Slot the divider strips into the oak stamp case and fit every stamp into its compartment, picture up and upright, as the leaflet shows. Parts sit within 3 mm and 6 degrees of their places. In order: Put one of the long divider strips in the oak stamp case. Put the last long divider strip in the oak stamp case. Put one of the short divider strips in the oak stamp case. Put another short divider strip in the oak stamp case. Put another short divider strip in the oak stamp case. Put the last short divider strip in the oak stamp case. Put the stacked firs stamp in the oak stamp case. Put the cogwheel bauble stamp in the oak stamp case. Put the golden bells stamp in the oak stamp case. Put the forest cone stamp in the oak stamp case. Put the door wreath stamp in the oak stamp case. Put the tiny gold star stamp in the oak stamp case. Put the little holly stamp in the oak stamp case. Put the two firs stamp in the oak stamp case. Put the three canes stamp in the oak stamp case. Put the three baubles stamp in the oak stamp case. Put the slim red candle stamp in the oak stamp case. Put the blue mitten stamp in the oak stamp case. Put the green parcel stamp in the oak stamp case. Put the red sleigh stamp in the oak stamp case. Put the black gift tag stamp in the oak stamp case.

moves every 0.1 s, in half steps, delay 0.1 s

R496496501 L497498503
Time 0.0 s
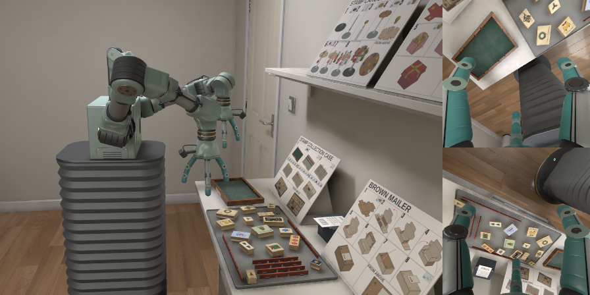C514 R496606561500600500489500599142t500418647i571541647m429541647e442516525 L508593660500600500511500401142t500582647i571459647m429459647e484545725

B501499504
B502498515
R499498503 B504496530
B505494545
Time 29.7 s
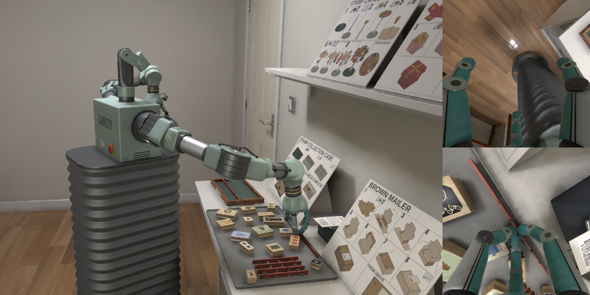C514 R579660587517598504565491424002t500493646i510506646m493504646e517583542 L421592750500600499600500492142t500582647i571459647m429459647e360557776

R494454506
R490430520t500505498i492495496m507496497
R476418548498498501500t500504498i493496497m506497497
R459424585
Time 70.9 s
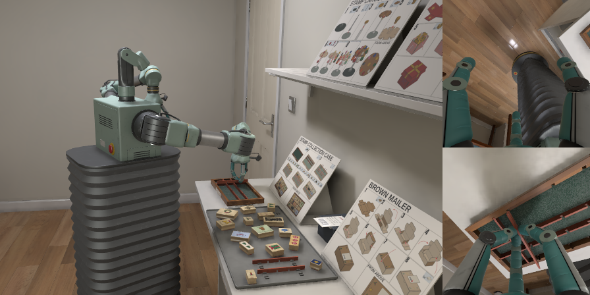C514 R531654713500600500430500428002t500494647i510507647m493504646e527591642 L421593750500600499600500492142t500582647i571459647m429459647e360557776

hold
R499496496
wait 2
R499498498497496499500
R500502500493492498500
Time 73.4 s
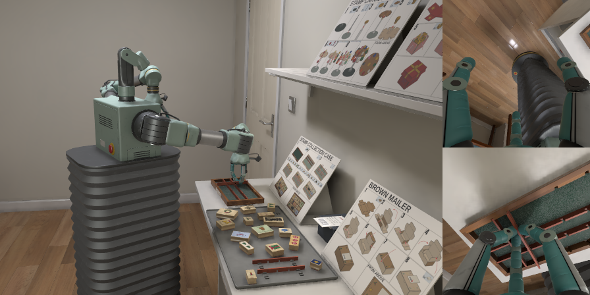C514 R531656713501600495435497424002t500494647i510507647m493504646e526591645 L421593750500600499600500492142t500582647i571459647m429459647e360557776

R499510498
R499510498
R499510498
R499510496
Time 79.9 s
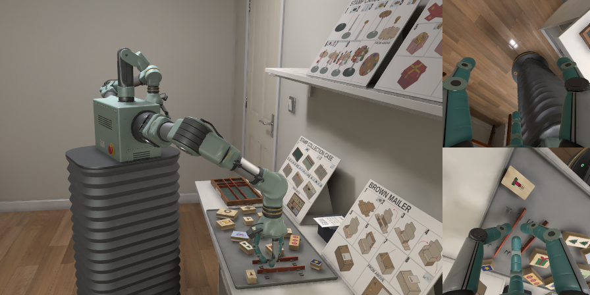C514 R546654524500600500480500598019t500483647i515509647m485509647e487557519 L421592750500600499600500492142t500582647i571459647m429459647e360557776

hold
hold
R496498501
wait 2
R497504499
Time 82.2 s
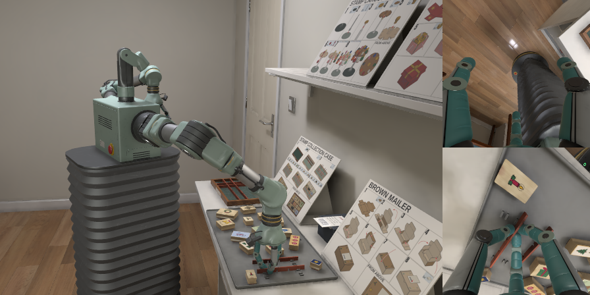C514 R546660525500600500480500598007t500488647i508506648m491506647e490559520 L421592750500600499600500492142t500582647i571459647m429459647e360557776

Rt500510496i493494494m510494495
Rt500508497i496496496m508496497
R496494501m506496497
R496482501m506496497
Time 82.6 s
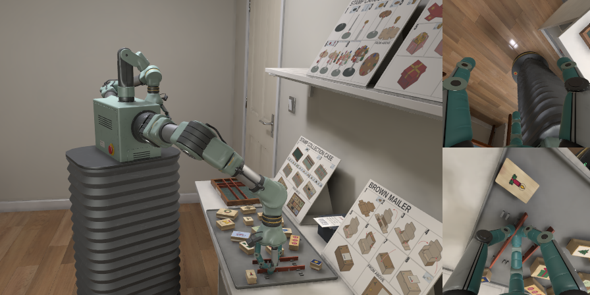C514 R546661524500600500479500598002t500489647i505505646m493505646e490560520 L421592750500600499600500492142t500582647i571459647m429459647e360557776

R497464503
R497440518t500507497
R496422537m507495496e474474492
R493422580500490500500i495495496
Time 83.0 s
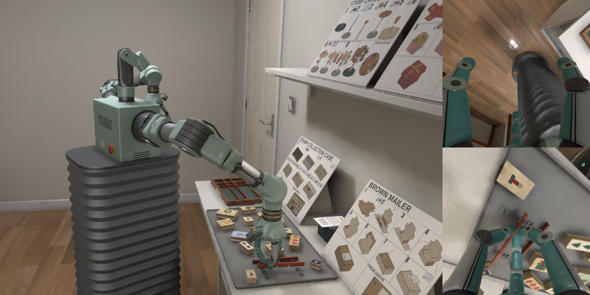C514 R546655526500600500479500598002t500489647i506505646m493505647e488558520 L421592750500600500600500492142t500582647i571459647m429459647e360557776

R490436617500476500500
R488458647500456500500i494495496
R486478663500440500500t500508497m508494496
R486490669500424500500t500508496m508494495
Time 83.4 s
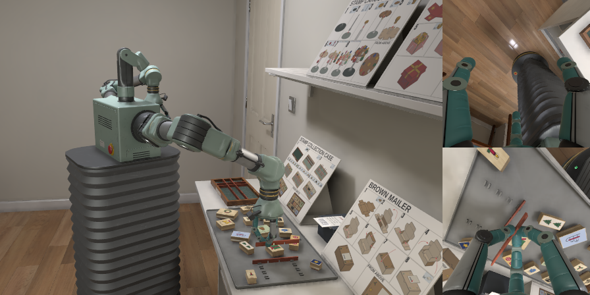C514 R545646544500600500466500594002t500489647i506505646m493505646e487554519 L421592750500600500600500492142t500582647i571459647m429459647e360557776

R486496669500414500500i493494496
R487498664502408499500
R488498660502404499500t500508496i493494495
R488496654502404499500
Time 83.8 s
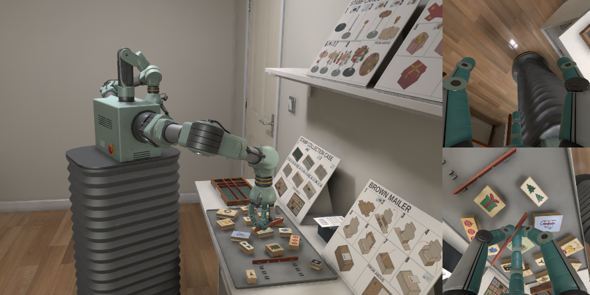C514 R544646570500600500427500569002t500489647i506505646m494505646e496559523 L421592750500600499600500492142t500582647i571459647m429459647e360557776

R488496649500402500500
R488496643500402500500
R489498638500402500500
R490496636502402499500e578582588
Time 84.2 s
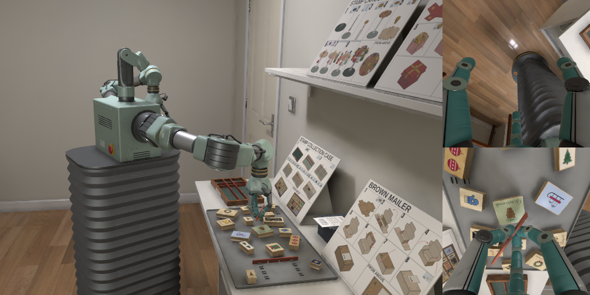C514 R542646594500600500402500521002t500489647i506505646m494505646e508572531 L421592750500600499600500492142t500582647i571459647m429459647e360557776

R490496636502402499500
R490496636500402500500
R490496636500402500500
R490498636500402500500
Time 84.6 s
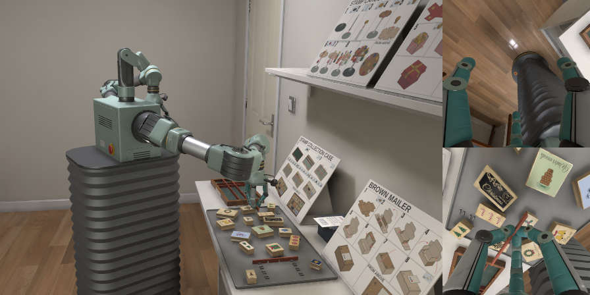C514 R541645615500600500405500468002t500489647i506505646m494505646e520584545 L421592750500600500600500492142t500582647i571459647m429459647e360557776

R488496637499402498500
R489496638499402498500
R488496643501402497500
R490498649502402499500
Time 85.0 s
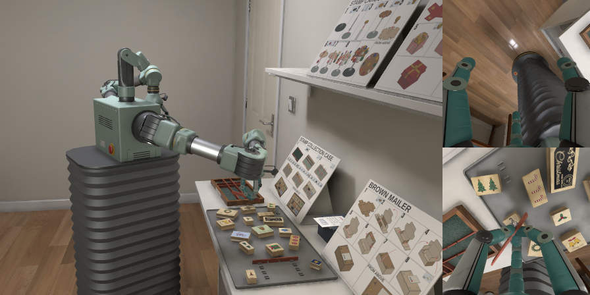C514 R540645637500600500435500424002t500489647i506505646m494505646e530590565 L421592750500600499600500492142t500582647i571459647m429459647e360557776

R488498654502402499500
R488496660500404500500
R486496663500410500500
R488500656499420498500
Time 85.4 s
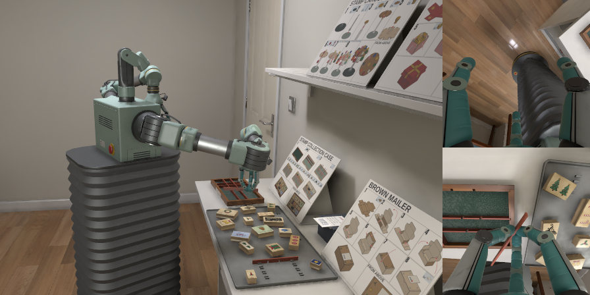C514 R538646662500600500483500402002t500489647i506505646m494505646e537590588 L421592750500600499600500492142t500582647i571459647m429459647e360557776

R488508643502432499500
R491518619502448499500
R493526595502462499500
R495530563502476499500
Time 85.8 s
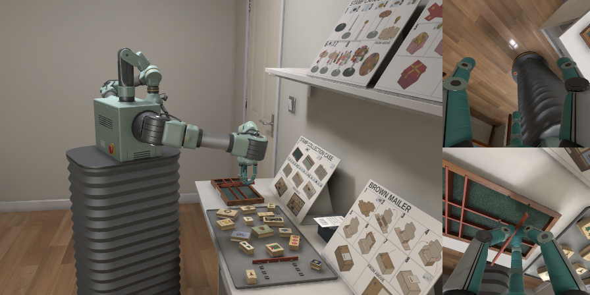C514 R537647685500600500519500402002t500489647i506505646m494505646e537587612 L421593750500600499600500492142t500582647i571459647m429459647e360557776

R497530535
R498526513
R499518503
R499512498
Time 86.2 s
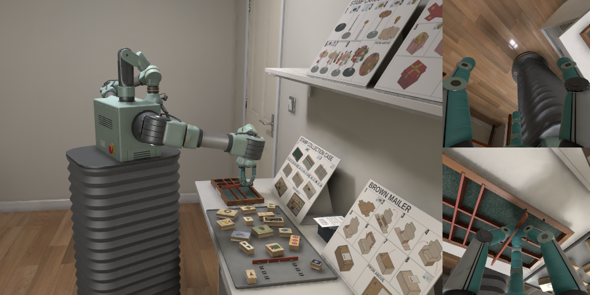C514 R536652691500600500527500404002t500489647i506505646m494505646e536590620 L421593750500600499600500492142t500582647i571459647m429459647e360557776

R499506498
hold
R499500498
hold
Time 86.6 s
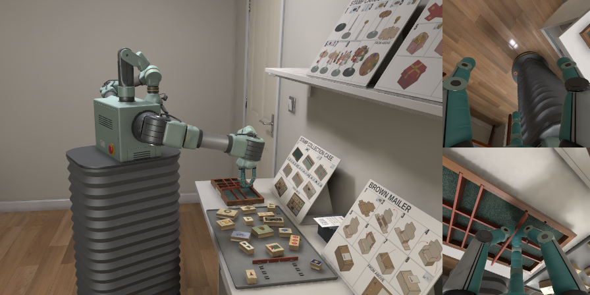C514 R536654691500600500527500404002t500489647i506505646m494505646e535591621 L421593750500600499600500492142t500582647i571459647m429459647e359557776

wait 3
R500498494
hold
hold
R501498496
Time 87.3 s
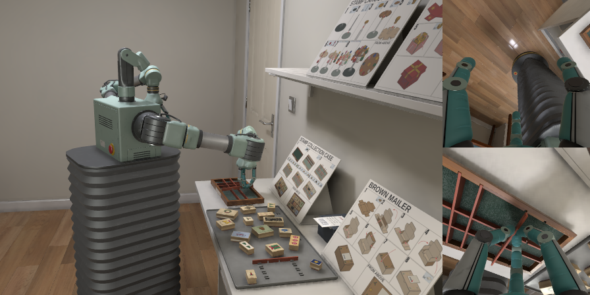C514 R536654691500600500527500404002t500489647i506505646m494505646e535591620 L421593750500600499600500492142t500582647i571459647m429459647e359557776

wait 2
R501500497504500505500
R503502497508500510500
R503504497508500512500
R501504497505500509500
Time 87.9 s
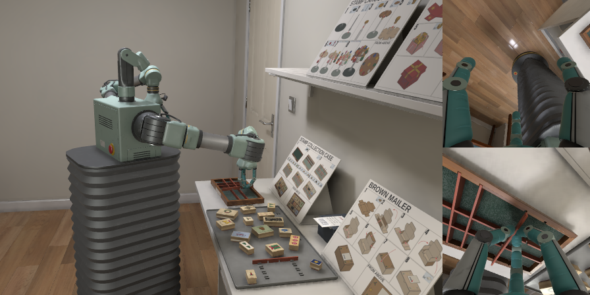C514 R537654691498600502527502404002t500489647i506505646m494505646e535591619 L420593750500600499600500492142t500582647i571459647m429459647e359557776

R499502498
hold
hold
hold
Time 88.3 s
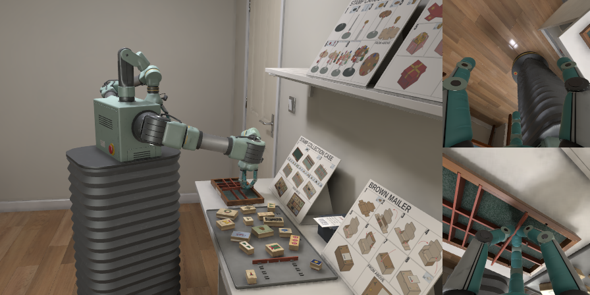C514 R537655691494600504526505404002t500489647i506505646m494505646e535593618 L421593750500600499600500492142t500582647i571459647m429459647e360557776

R499498496
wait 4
R499498498501500502500
R499498496
R499500496
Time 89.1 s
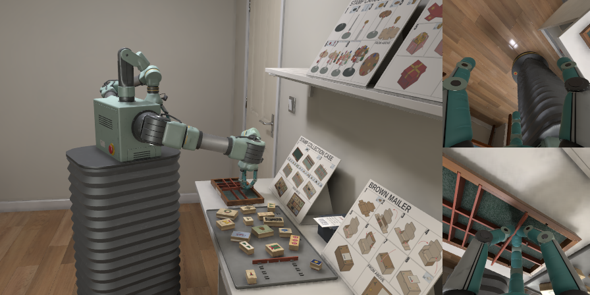C514 R537655691494600504526505404002t500489647i506505646m494505646e535593618 L421593750500600499600500492142t500582647i571459647m429459647e359557776

hold
R499502496
R499506496
R499508496
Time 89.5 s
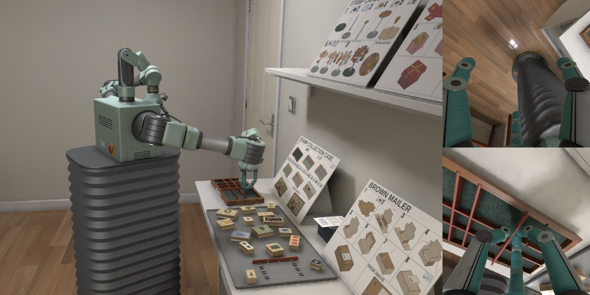C514 R537656691493600504526506404002t500489647i506505646m494505646e535593618 L421593750500600499600500492142t500582647i571459647m429459647e359557776

R499510498
R499510498
R499510498
R499510496
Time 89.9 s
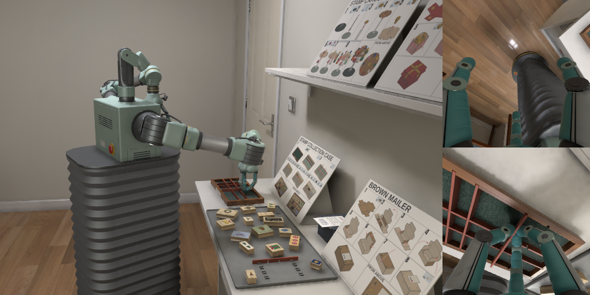C514 R537658691493600504526505404002t500489647i506505646m494505646e535594618 L421593750500600499600500492142t500582647i571459647m429459647e359557776

R499510496
hold
hold
hold
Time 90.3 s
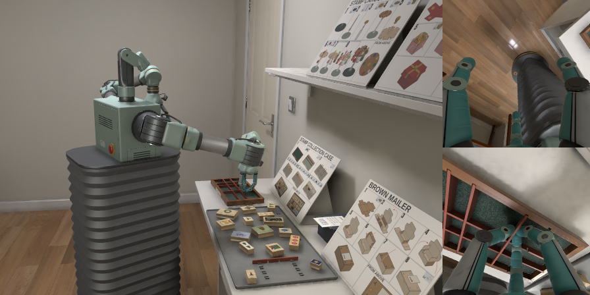C514 R537659691493600504526505404002t500489647i506505646m494505646e535595618 L421593750500600499600500492142t500582647i571459647m429459647e359557776

hold
R499500498t500506497i495496497m506496497
Rt500502499i498499499m502499499
Rt500499500i501500500m499500500
Rt500498500i502501500m498501500
R499496498t500497500i503501500m497501500
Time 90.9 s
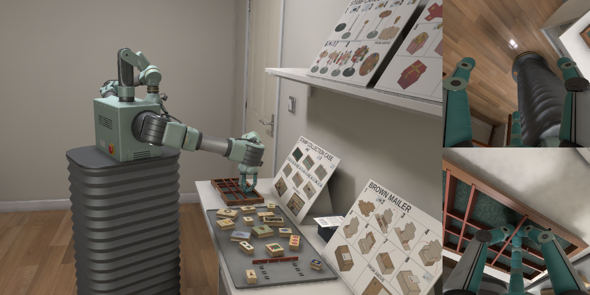C514 R537659691493600504526506404004t500488647i507505646m493505647e535595618 L420592750500600499600500492142t500582647i571459647m429459647e360557776

R499492498t500496500i504502500m497502500
R499484496m497502500
R499480496t500499500i503501500m497501500
R501482496t500501499
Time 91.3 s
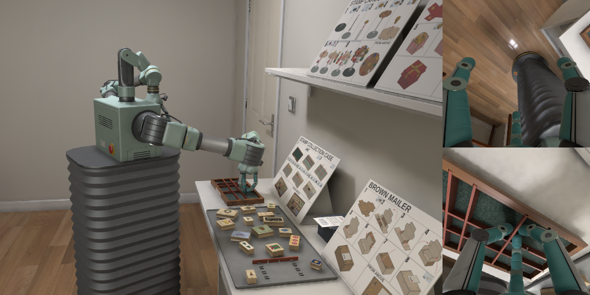C514 R537658691493600504526505404012t500484647i510507646m490507646e535595618 L421593750500600499600500492142t500582647i571459647m429459647e360557776

Ri502500500
Rm499500500
R499496498
hold
hold
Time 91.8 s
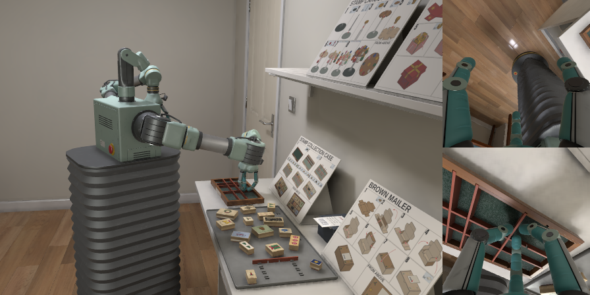C514 R537657691493600504526505404013t500485646i512507646m488507646e535594618 L421593750500600499600500492142t500582647i571459647m429459647e359557776

hold
R499482496t500498500i503501500m497501500e500500500
R501466489
R505450465500504500500
R511444431500510500500
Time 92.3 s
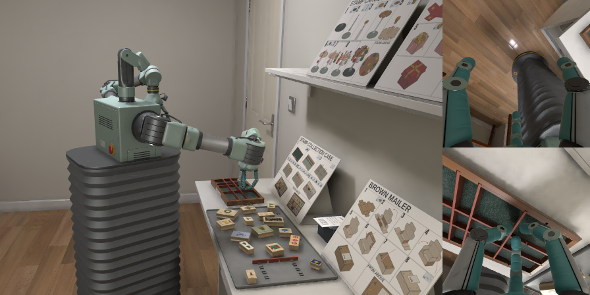C514 R537654690493600504526506404017t500483646i514508646m486508646e535593618 L421593750500600499600500492142t500582647i571459647m429459647e359558776

R518452389500516500500
R522464358500522500500
R526480338498528501500
R528490329496532501500
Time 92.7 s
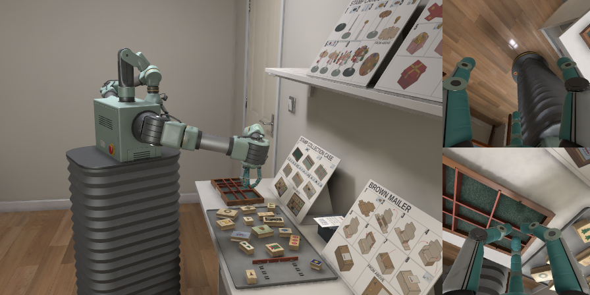C514 R540647674494600505518506402018t500483646i515508646m485508646e538589604 L421592750500600499600500492142t500582647i571459647m429459647e360558776

R527496327496536501500
R527498327496538501500
R527498327496542499500
R527498327496544499500
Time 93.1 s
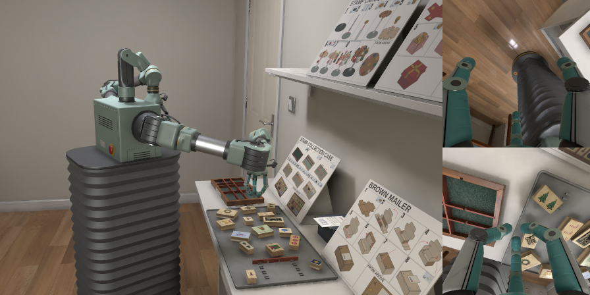C514 R544647647494600504498504400018t500483646i515508646m485508646e535587578 L421592750500600499600500492142t500582647i571459647m429459647e360558776

R527498327496544499500
R527498327497544499500
R527496327497544499500
R527496327496546499500
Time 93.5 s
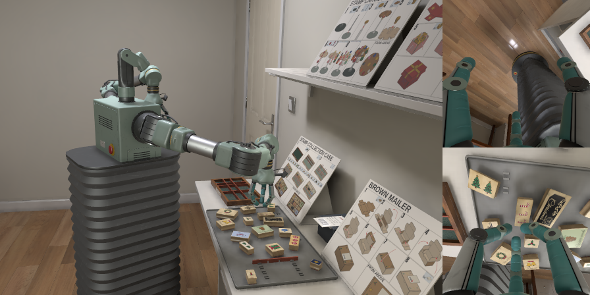C514 R549647619496600504474503403018t500483646i515508646m485508646e526583555 L421592750500600499600500492142t500582647i571459647m429459647e360558776

R527498327496546499500
R528498329495544497500
R528498329497542497500
R528496329497540497500
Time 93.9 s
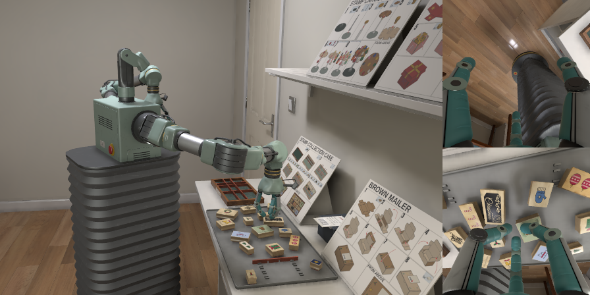C514 R554647592497600503451501413018t500483646i515508646m485508646e514577537 L421592750500600499600500492142t500582647i571459647m429459647e360558776

R527496327497538497500
R528496329497536497500
R524502338497532497500
R522506351497526497500
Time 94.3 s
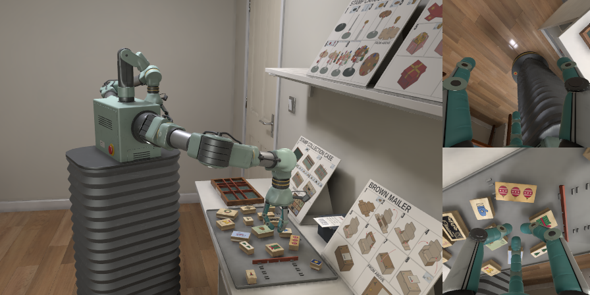C514 R558647565499600502434501425018t500483646i515508646m485508646e503569528 L421592750500600499600500492142t500582647i571459647m429459647e360558776

R518518376497520499500
R515524400497514499500
R509530432
R503530459497504499500
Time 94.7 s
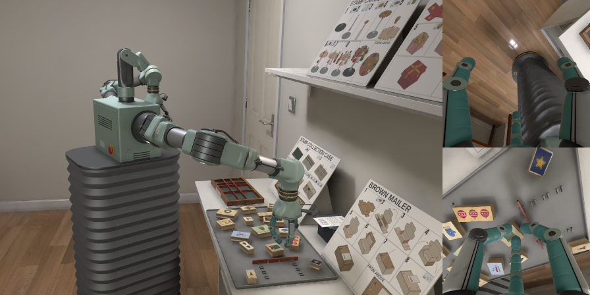C514 R561650545499600501426500433018t500483646i515508646m485508646e499566525 L421592750500600499600500492142t500582647i571459647m429459647e360558776

R501522483
hold
hold
hold
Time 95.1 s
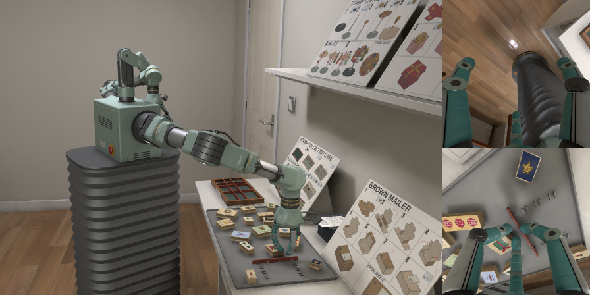C514 R562654542500600500425500433018t500483646i515508646m485508646e499567525 L421592750500600499600500492142t500582647i571459647m429459647e360558776

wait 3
R497496503
R495496504
hold
hold
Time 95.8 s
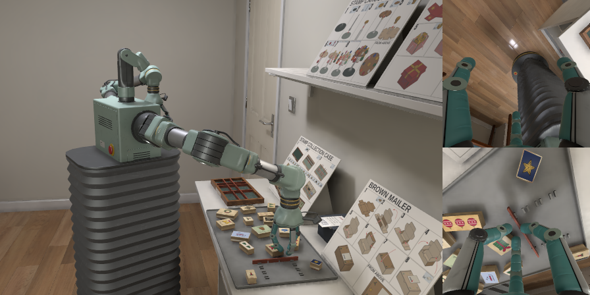C514 R562654542500600500425500433018t500483646i515508646m485508646e499567525 L421592750500600499600500492142t500582647i571459647m429459647e360558776

hold
R498506501
R498514501
R498524501
R497528499
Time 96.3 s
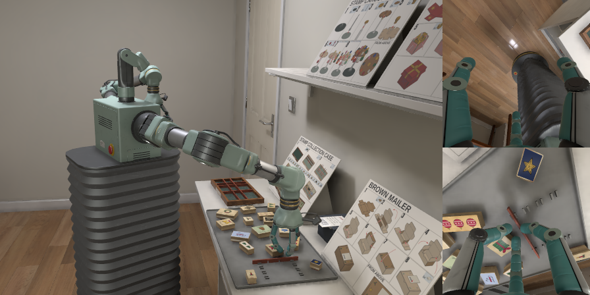C514 R562655542500600500425500433018t500483646i515508646m485508646e499567525 L421592750500600499600500492142t500582647i571459647m429459647e360558776

R497528499
R497524499
R498516501
hold
